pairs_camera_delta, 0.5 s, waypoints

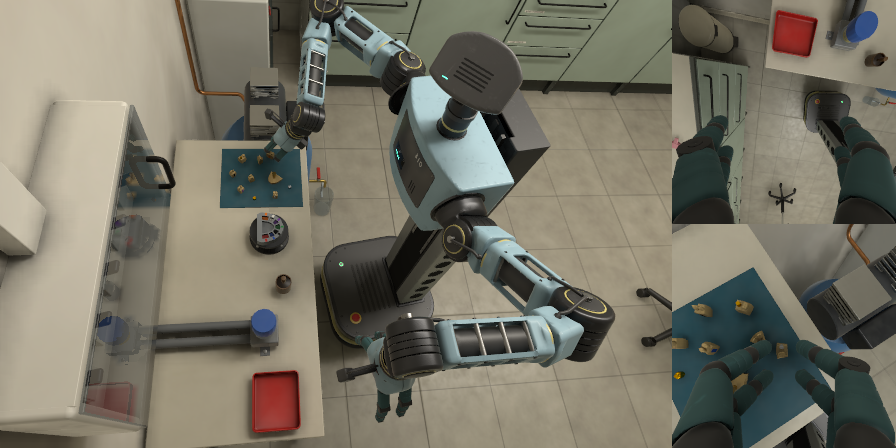R -181 -228 1318, -50 21 84, 44 -77 46, 24, tips 19 -20 131, 19 20 131, -19 20 131, -19 -20 131. L 77 264 774, -11 46 88, -24 -87 42, 112, tips 19 66 131, 19 -66 131, -19 -66 131, -19 66 131. Base. Camera 1133, 12 -46 -88

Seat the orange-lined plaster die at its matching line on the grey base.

R: position x=-26 y=-11 z=+3 rotation rx=+0.2 ry=-0.9 rz=-1.1 grip=+1 thumb thumb_x=+0 thumb_y=+0 thumb_z=+0 index index_x=+0 index_y=+0 index_z=+0 middle middle_x=+0 middle_y=+1 middle_z=+0 ring ring_x=+0 ring_y=-1 ring_z=+0 | L: position x=+0 y=+1 z=+0 rotation rx=+0.0 ry=+0.0 rz=+0.0 | base forward=+0 left=+0 turn_left=+0.0
